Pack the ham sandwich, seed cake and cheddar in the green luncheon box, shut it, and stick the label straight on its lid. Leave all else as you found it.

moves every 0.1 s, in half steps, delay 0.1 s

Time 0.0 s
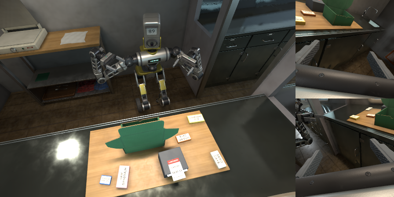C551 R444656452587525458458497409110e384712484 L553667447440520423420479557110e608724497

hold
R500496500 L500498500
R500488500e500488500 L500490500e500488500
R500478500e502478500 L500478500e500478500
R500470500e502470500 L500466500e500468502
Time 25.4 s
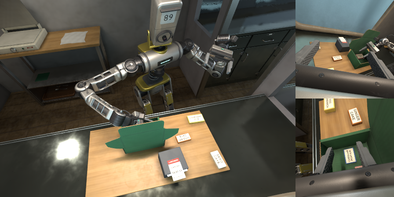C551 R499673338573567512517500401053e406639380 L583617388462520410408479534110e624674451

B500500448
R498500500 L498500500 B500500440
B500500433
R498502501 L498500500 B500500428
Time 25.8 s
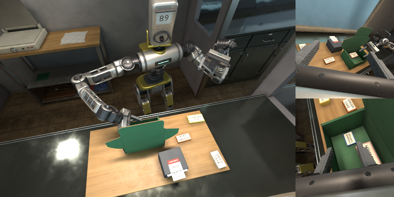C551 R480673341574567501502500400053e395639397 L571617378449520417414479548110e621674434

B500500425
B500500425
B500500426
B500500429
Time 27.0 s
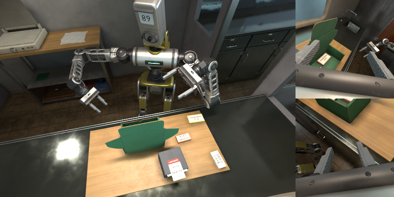C551 R424673371565567464452500412053e378639463 L521617358414520453450480584110e592674382

hold
hold
hold
L520516484500504492500
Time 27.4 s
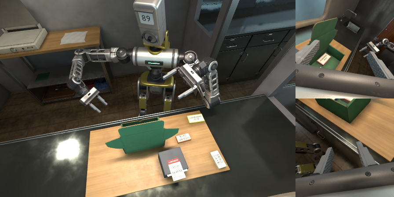C551 R425673371565567464452500412053e378639462 L521617358414520453449479584110e592674382

L543532468502510484500
L559546453503512478500
L565556444502514476500
L566560440502514476500e522504518
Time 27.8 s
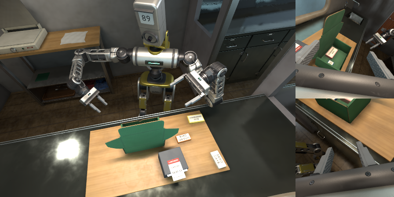C551 R425673371565567464452500412053e378639462 L531625350414532460453485587110e597675385

L565562440502512476500
L563562439501512478500
L563564439503512480500
L563564439503512480500e531478510
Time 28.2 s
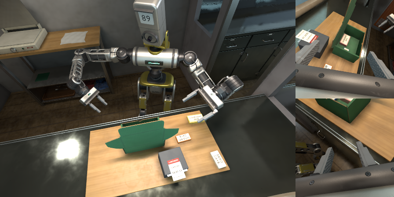C551 R425673371565567464452500412053e378639462 L546638337417547469461490591110e602675389

L563564439501510480500e530472505
L565564440500508482500
L562566441500508482500e514472495
L562568443500508482500e516466494
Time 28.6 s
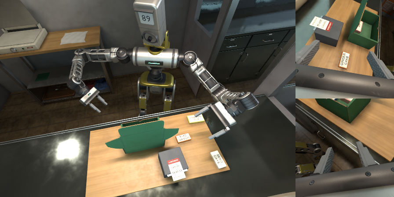C551 R425673371565567464452500412053e378639462 L560653324422559477467494594110e607670390

L565568444500506482500
L567570447500506482500
L565572448500504484500
L566572451500502484500
